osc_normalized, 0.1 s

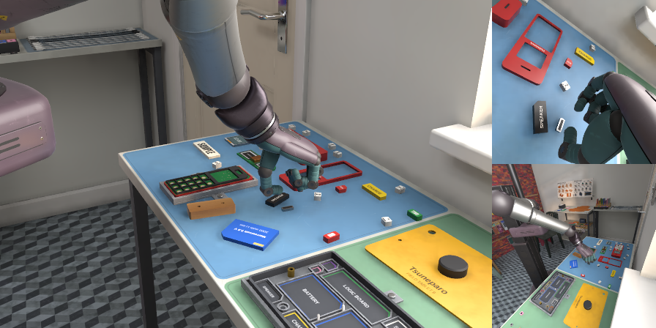R 444 -259 28, 0 0 -100, 79 -61 0, 13, tips 18 28 107, 18 66 108, 6 44 74, -10 41 66, -22 39 60. Base. Camera -260 -647 450, 76 51 -41, 56 -83 0

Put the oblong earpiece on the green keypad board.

[0.000, 0.004, 0.001, 0.000, 0.000, 0.000, 0.74, 0.000, 0.000, 0.000, 0.000, 0.000, 0.000, 0.000, 0.000, 0.000, 0.000, 0.000, 0.000, 0.000, 0.000, 0.000, 0.000, 0.000, 0.000]
